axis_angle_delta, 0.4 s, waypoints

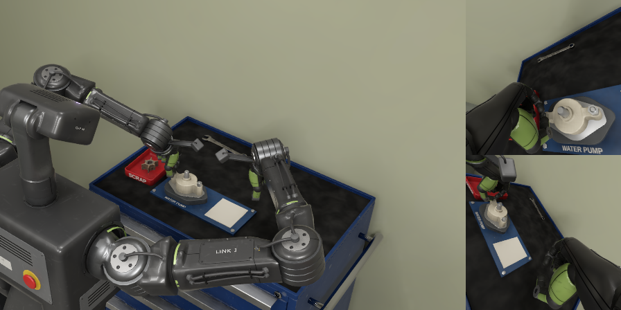R 487 -233 1103, -1 0 -100, 86 51 -1, 10, tips 17 29 107, 18 64 108, 6 44 74, -10 40 66, -21 39 60. L 512 45 1020, 0 0 -100, -93 -38 0, 2, tips 18 -34 106, 18 -58 106, 7 -43 70, -10 -40 62, -21 -40 56. Base. Camera -595 -804 2111, 69 41 -59, 55 -83 6

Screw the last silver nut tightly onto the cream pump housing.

right position: 0.1 0.0 0.0; gripper: 0.9; thumb: 0.0 0.0 0.0; index: 0.0 0.0 0.0; middle: 0.0 0.0 0.0; ring: 0.0 0.0 0.0; little: 0.1 0.0 -0.1
left position: 0.1 -0.1 -0.1; rotation: -0.01 0.01 -1.00 49.1; gripper: 0.0; thumb: 0.0 -0.9 -0.4; index: 0.1 0.7 -0.3; middle: 0.0 -0.1 -0.3; ring: -0.1 -0.1 -0.2; little: -0.1 0.0 -0.3
base: 0.0 0.0 0.0
